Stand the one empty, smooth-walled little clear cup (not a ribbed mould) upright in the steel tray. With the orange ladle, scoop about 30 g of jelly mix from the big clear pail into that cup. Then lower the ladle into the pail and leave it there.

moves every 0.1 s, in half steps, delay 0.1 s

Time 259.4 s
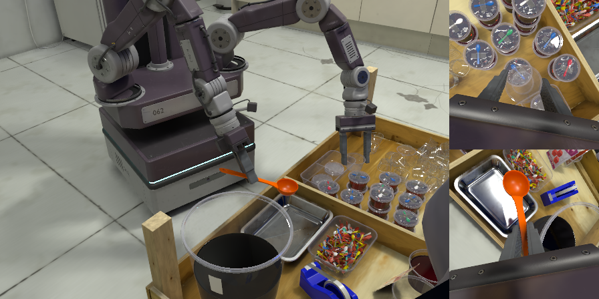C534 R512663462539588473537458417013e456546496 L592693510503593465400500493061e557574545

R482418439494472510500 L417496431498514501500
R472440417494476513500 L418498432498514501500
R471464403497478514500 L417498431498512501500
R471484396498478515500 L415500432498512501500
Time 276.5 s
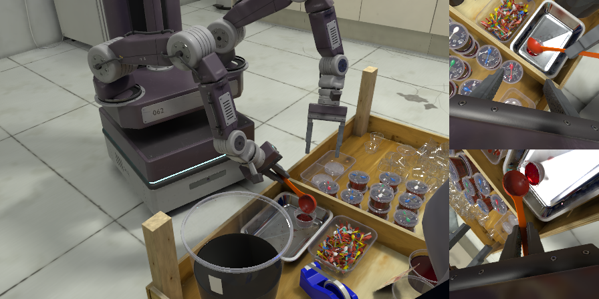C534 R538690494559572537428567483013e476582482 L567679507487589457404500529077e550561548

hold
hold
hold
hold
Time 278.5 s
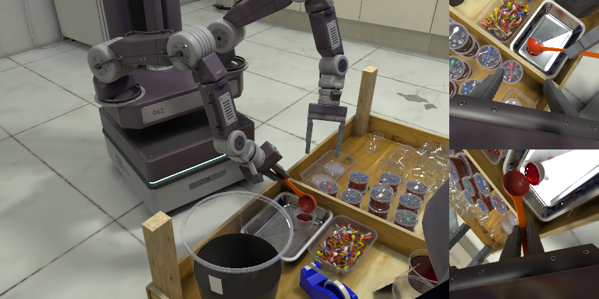C534 R538690494559572537428567483013e476582482 L567679507487589457404500529077e550561548

hold
hold
hold
hold
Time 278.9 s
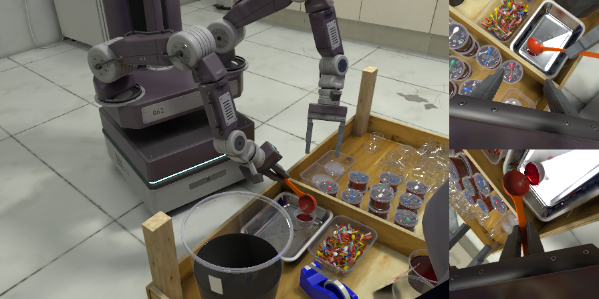C534 R538690494559572537428567483013e476582482 L567679507487589457404500529077e550561548

hold
hold
hold
hold
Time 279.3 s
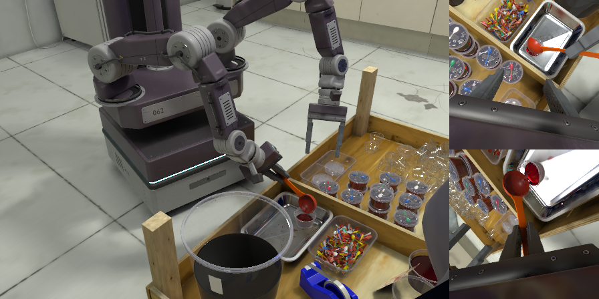C534 R538690494559572537428567483013e476582482 L567679507487589457404500529077e550561548

hold
hold
hold
hold
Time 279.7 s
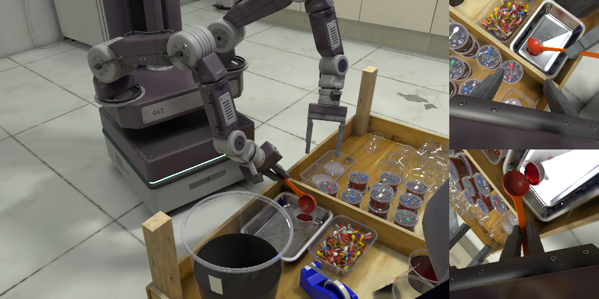C534 R538690494559572537428567483013e476582482 L567679507487589457404500529077e550561548

hold
hold
hold
hold
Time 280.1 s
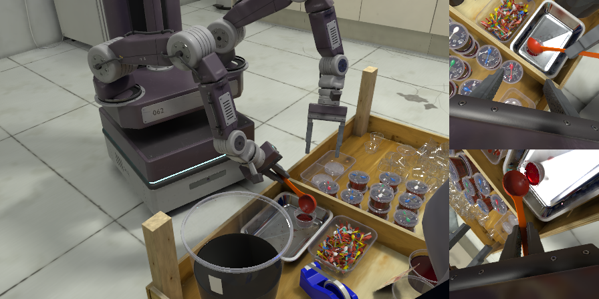C534 R538690494559572537428567483013e476582482 L567679507487589457404500529077e550561548

hold
hold
hold
hold
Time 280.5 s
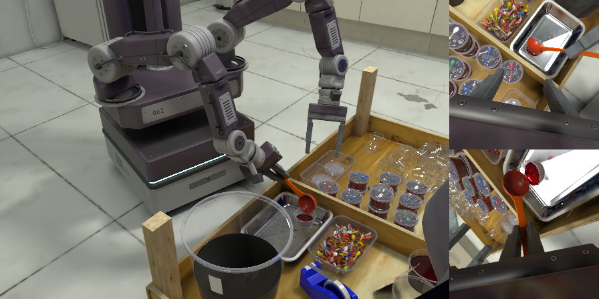C534 R538690494559572537428567483013e476582482 L567679507487589457404500529077e550561548

hold
hold
hold
hold
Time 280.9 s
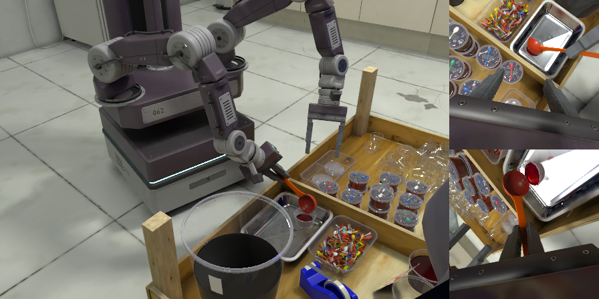C534 R538690494559572537428567483013e476582482 L567679507487589457404500529077e550561548

hold
hold
hold
hold
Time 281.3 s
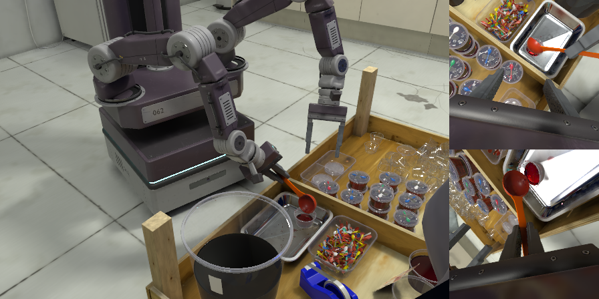C534 R538690494559572537428567483013e476582482 L567679507487589457404500529077e550561548

R496486498500496500500
R490470492497492499500
R484448484494486494500
R477428481490478492500
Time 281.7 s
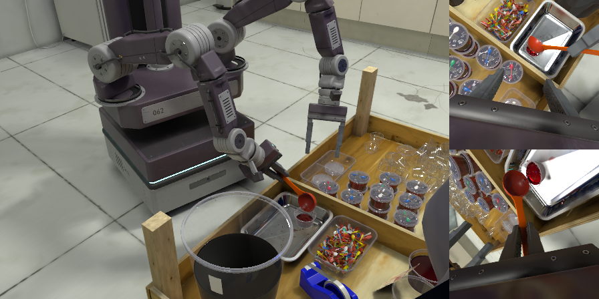C534 R537686492558572538429567479013e474577481 L567679507487589457404500529077e551561548

R474416476488472491500
R472412472484468493500
R471416471483468494500
R470420469480470493500
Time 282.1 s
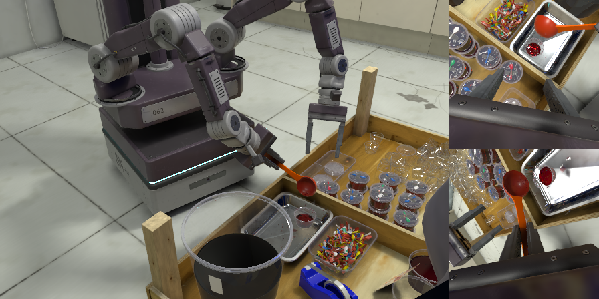C534 R531668487554573541439568459013e465564481 L567679507487589457404500529077e551561548

R467424464476472495500
R462428455476474498500
R455436443473476502500
R447446434473476505500
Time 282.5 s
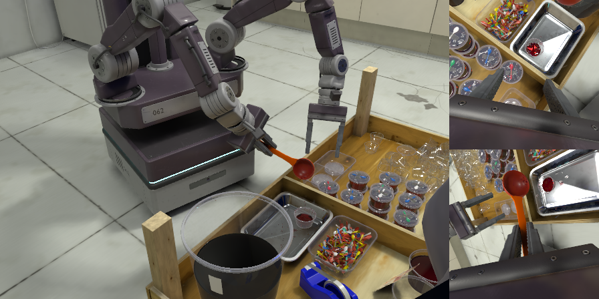C534 R523652478548579538452560437013e456553483 L567679507487589457404500529077e551561548

R442458425470478508500
R440470422470480513500
R440480419471482515500
R442488418471482517500
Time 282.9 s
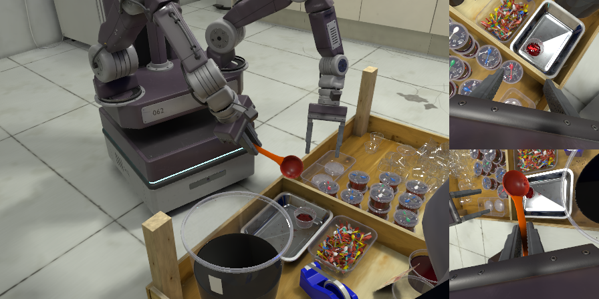C534 R511644462537589527459542419013e450549483 L567679507487589457404500529077e551561548

R444490422472484519500
R446490425473484521500
R450488427474484523500
R451488429472484524500
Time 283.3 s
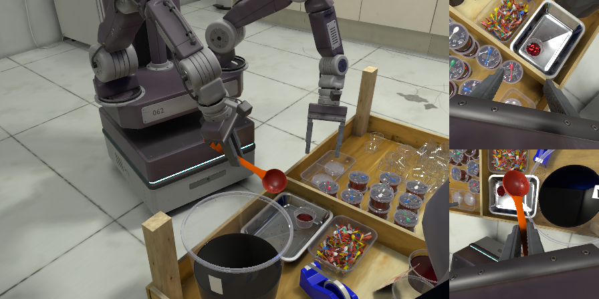C534 R499642446522597513466520408013e448549481 L567679507487589457404500529077e551561548

R453490433473486525500
R454490434476486526500
R457494435476486526500
R462500439477486528500
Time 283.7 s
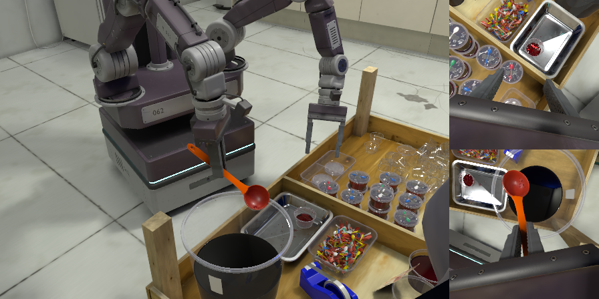C534 R489640432503600497475498403013e450551480 L567679507487589457404500529077e550561548

R474514448480484528500
R486530462485480530500
R498540478487478529500
R507546489488480526500
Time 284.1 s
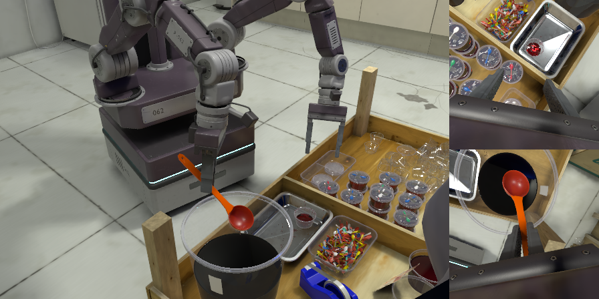C534 R485645422484597484490482402013e456558477 L567679507487589457404500529077e550561548

R509564495491486517500
R503582498498492508500
R500596500
R500602500
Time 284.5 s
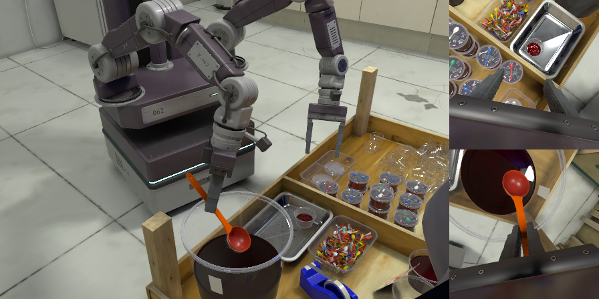C534 R486660421474594478501477403013e463568475 L567679507487589457404500529077e550561548

R501606502
R500602500
R498590501
R500574500
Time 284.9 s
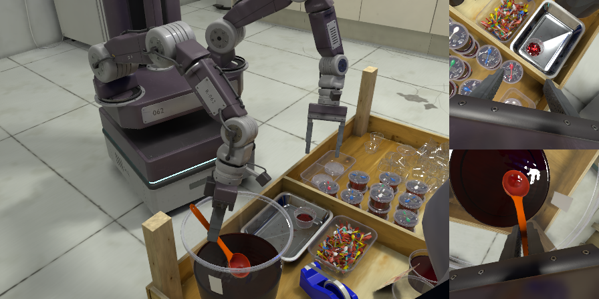C534 R486682421474594478501477403013e467581471 L567679507487589457404500529077e550561548

R500554500
R500538500499500498500
R498530501
R498524501
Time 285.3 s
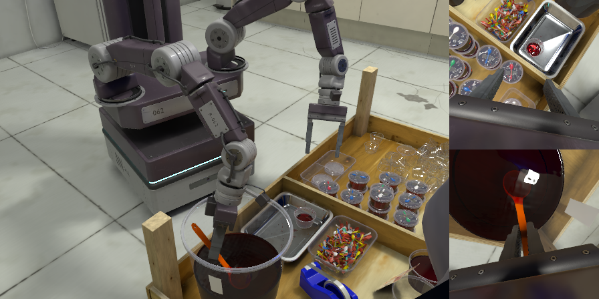C534 R486694421475594477501477403013e468589470 L567679507487589457404500529077e550561548

R500512500
hold
hold
hold
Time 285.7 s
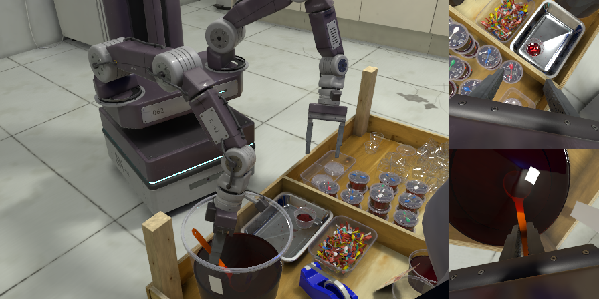C534 R486696421475594477501477403013e468590470 L567679507487589457404500529077e550561548

hold
hold
hold
R500498500500500500523
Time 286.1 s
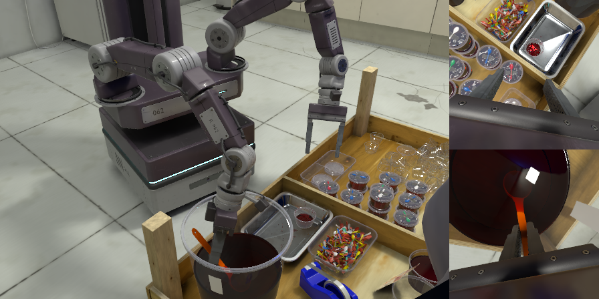C534 R486696421475594477501477403013e468590470 L567679507487589457404500529077e550561548

hold
hold
hold
R501496502
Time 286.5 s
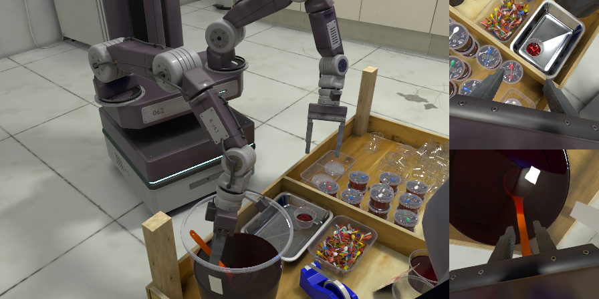C534 R486696421475594477501477403036e468590470 L567679507487589457404500529077e550561548

R502488503
R506472506
R507452508
R507432508
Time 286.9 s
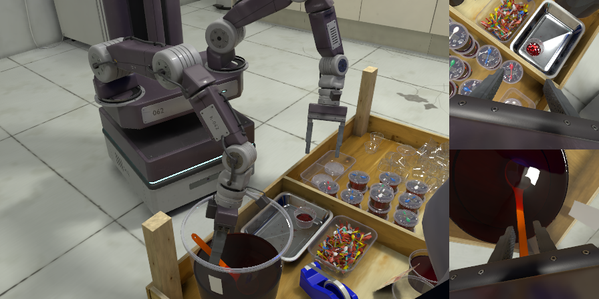C534 R487692422475594477501477403036e468585471 L567679507487589457404500529077e551561548

R506416506
R502406503
R498402501
R500404500
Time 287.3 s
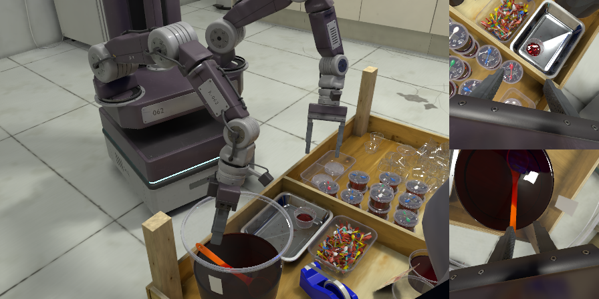C534 R488674423476594477501476403036e465572475 L567679507487589457404500529077e551561548

R500412500
R500426500
R498450501
R497470499
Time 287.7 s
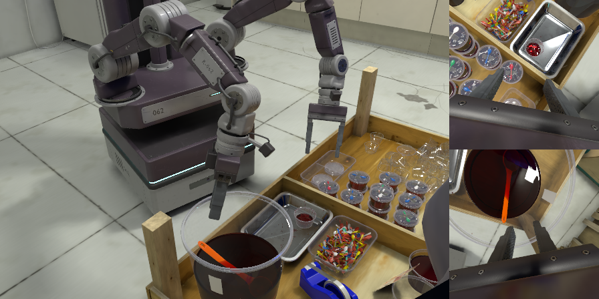C534 R488657423476594477501477403036e462564477 L567679507487589457404500529077e551561548

hold
hold
hold
hold
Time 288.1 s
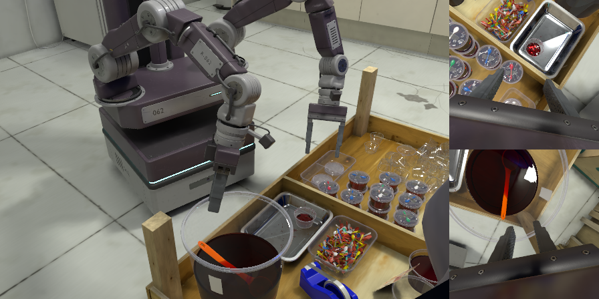C534 R488654423475594477501477403036e462564477 L567679507487589457404500529077e550561548

hold
hold
hold
hold
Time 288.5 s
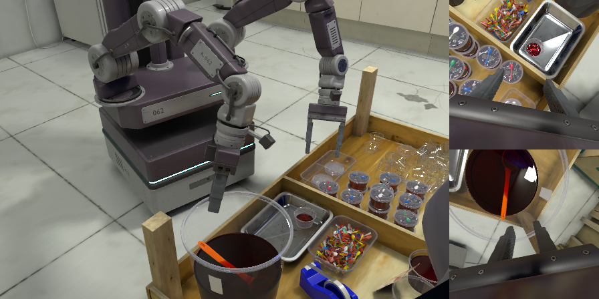C534 R488654423475594477501477403036e462564477 L567679507487589457404500529077e550561548

hold
hold
hold
hold
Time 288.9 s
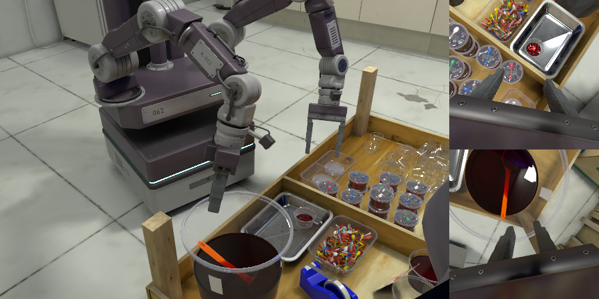C534 R488654423475594477501477403036e462564477 L567679507487589457404500529077e550561548

hold
hold
hold
hold
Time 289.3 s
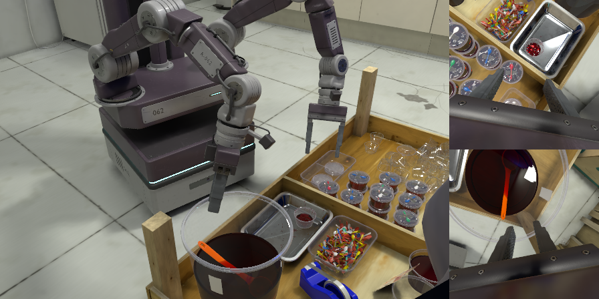C534 R488654423475594477501477403036e462564477 L567679507487589457404500529077e550561548

hold
hold
hold
hold
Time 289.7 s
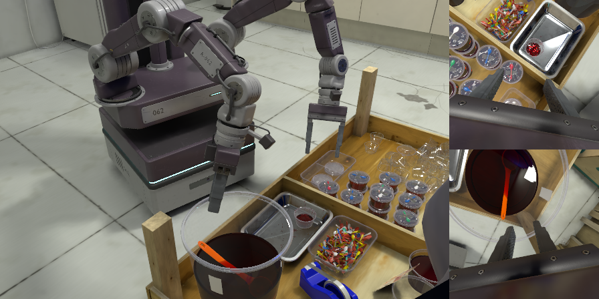C534 R488654423475594477501477403036e462564477 L567679507487589457404500529077e550561548

hold
hold
hold
hold
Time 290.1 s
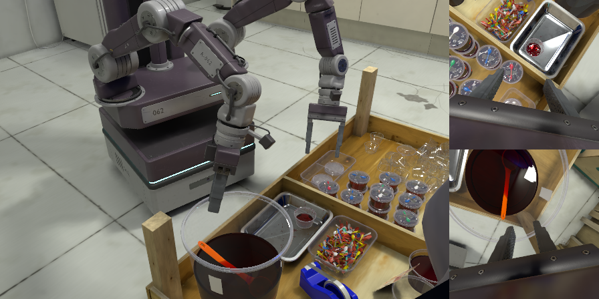C534 R488654423475594477501477403036e462564477 L567679507487589457404500529077e550561548

hold
hold
hold
hold
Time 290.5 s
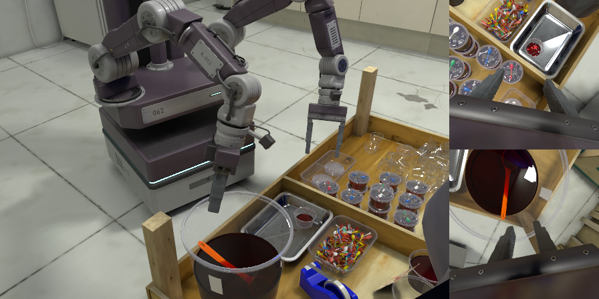C534 R488654423475594477501477403036e462564477 L567679507487589457404500529077e550561548

hold
hold
hold
hold
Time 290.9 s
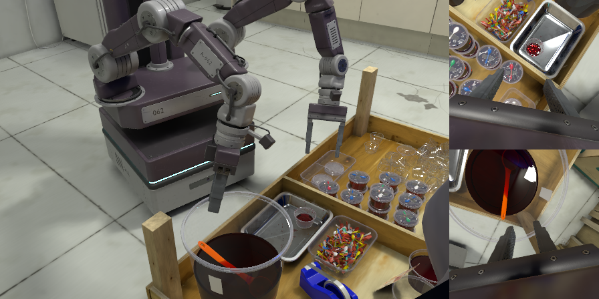C534 R488654423475594477501477403036e462564477 L567679507487589457404500529077e550561548

hold
hold
hold
hold
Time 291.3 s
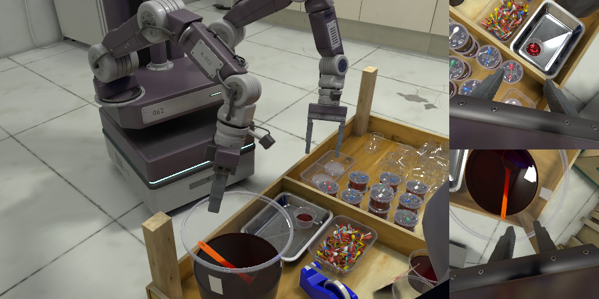C534 R488654423475594477501477403036e462564477 L567679507487589457404500529077e550561548

hold
hold
hold
hold
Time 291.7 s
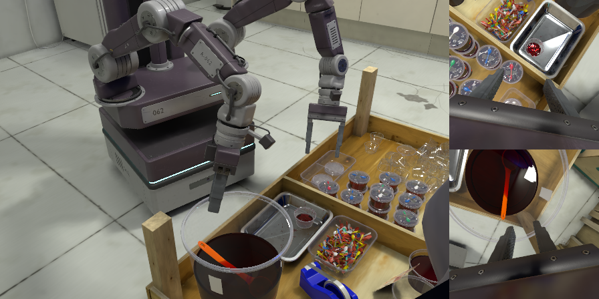C534 R488654423475594477501477403036e462564477 L567679507487589457404500529077e550561548

hold
hold
hold
hold
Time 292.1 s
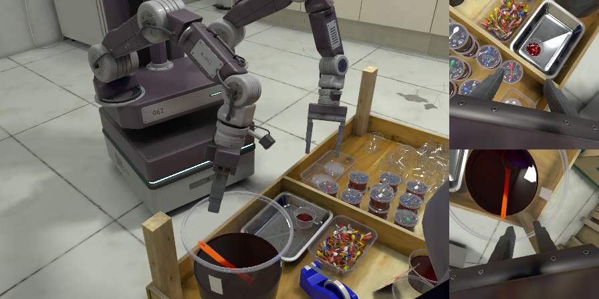C534 R488654423475594477501477403036e462564477 L567679507487589457404500529077e550561548

hold
hold
hold
hold
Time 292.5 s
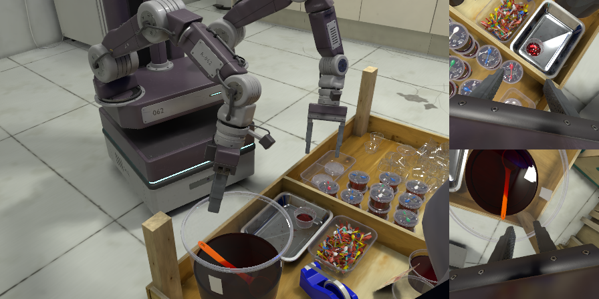C534 R488654423475594477501477403036e462564477 L567679507487589457404500529077e550561548

hold
hold
hold
hold
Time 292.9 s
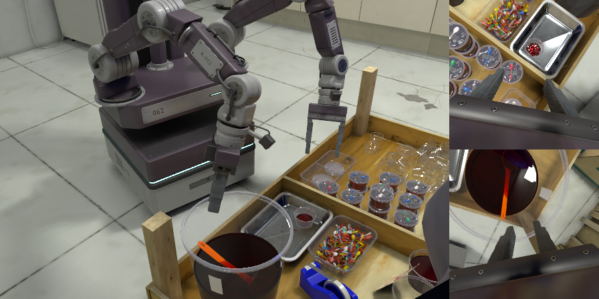C534 R488654423475594477501477403036e462564477 L567679507487589457404500529077e550561548

hold
hold
hold
hold
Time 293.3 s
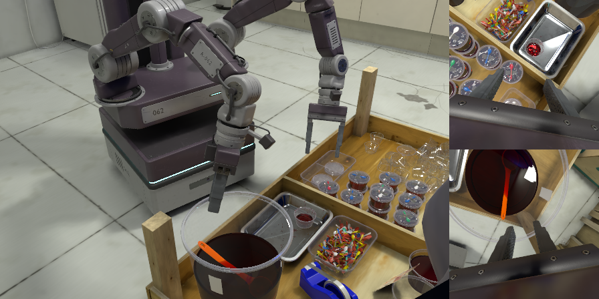C534 R488654423475594477501477403036e462564477 L567679507487589457404500529077e550561548

hold
hold
hold
hold
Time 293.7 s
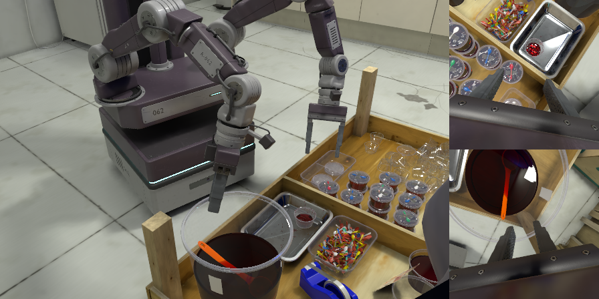C534 R488654423475594477501477403036e462564477 L567679507487589457404500529077e550561548

hold
hold
hold
hold
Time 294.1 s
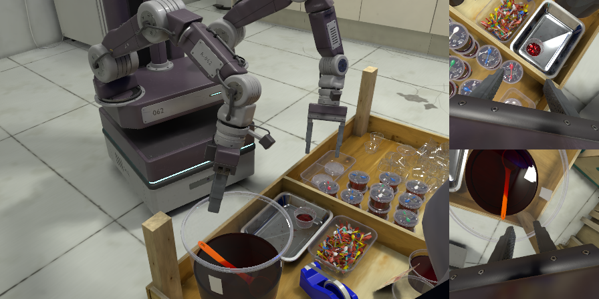C534 R488654423475594477501477403036e462564477 L567679507487589457404500529077e550561548

hold
hold
hold
hold
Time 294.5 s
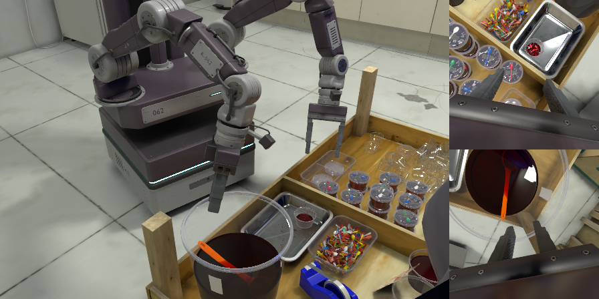C534 R488654423475594477501477403036e462564477 L567679507487589457404500529077e550561548

hold
hold
hold
hold
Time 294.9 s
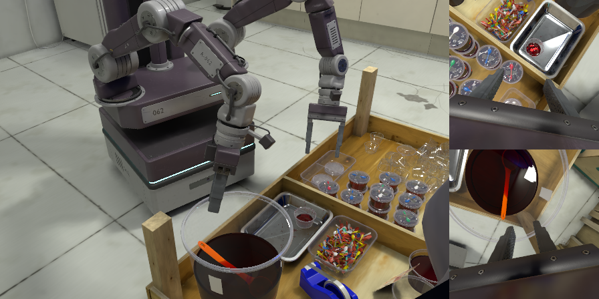C534 R488654423475594477501477403036e462564477 L567679507487589457404500529077e550561548

hold
hold
hold
hold
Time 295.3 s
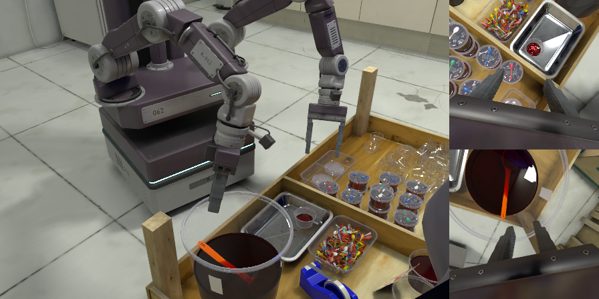C534 R488654423475594477501477403036e462564477 L567679507487589457404500529077e550561548

hold
hold
hold
hold
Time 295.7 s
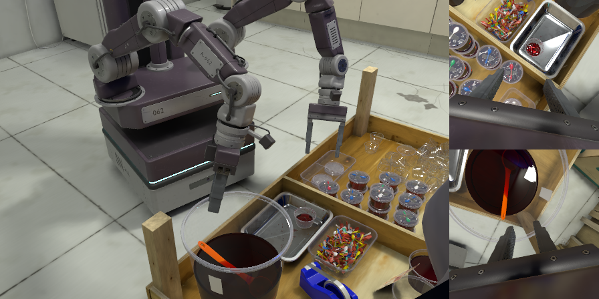C534 R488654423475594477501477403036e462564477 L567679507487589457404500529077e550561548

done
